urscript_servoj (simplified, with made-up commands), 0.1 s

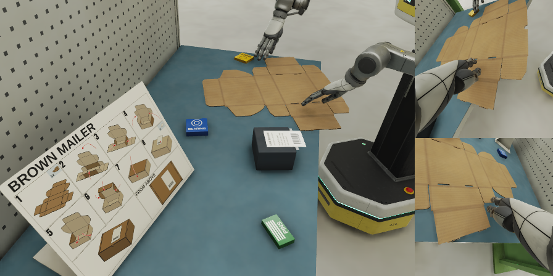R joints 42 71 -64 120 56 -51 29, 555 -292 887, -16 -9 -98, 80 57 -18, 39, tips 30 105 101, 29 155 105, 6 164 112, -19 157 105. L joints 35 59 -47 118 67 -67 -3, 555 242 892, -10 18 -98, -49 85 21, 39, tips 30 -104 101, 29 -155 104, 5 -164 111, -19 -156 105. Torso joints 782. Base. Camera 1214 1032 1540, -19 -75 -63, -97 24 0
right: servoj([0.7248, 1.2474, -1.1165, 2.0981, 0.9796, -0.8871, 0.5107])
right: rq_move(160)
right: set_thumb([0.030, 0.105, 0.101])
right: set_index([0.029, 0.155, 0.105])
right: set_middle([0.006, 0.164, 0.112])
right: set_ring([-0.019, 0.157, 0.105])
left: servoj([0.6184, 1.0220, -0.8148, 2.0526, 1.1608, -1.1754, -0.0555])
left: rq_move(158)
left: set_thumb([0.030, -0.104, 0.101])
left: set_index([0.029, -0.155, 0.104])
left: set_middle([0.005, -0.164, 0.111])
left: set_ring([-0.019, -0.156, 0.105])
set_torso([0.782])
set_base([0.000, 0.000, 0.0000])

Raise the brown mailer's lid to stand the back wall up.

right: servoj([0.7281, 1.2776, -1.1240, 1.9965, 1.1250, -0.7111, 0.2326])
right: rq_move(159)
right: set_index([0.029, 0.155, 0.104])
right: set_middle([0.005, 0.165, 0.110])
right: set_ring([-0.019, 0.156, 0.105])
left: servoj([0.5247, 1.0743, -0.8231, 2.2006, 1.1342, -1.0956, -0.0751])
left: rq_move(157)
left: set_index([0.029, -0.156, 0.104])
left: set_middle([0.005, -0.165, 0.111])
left: set_ring([-0.019, -0.157, 0.105])
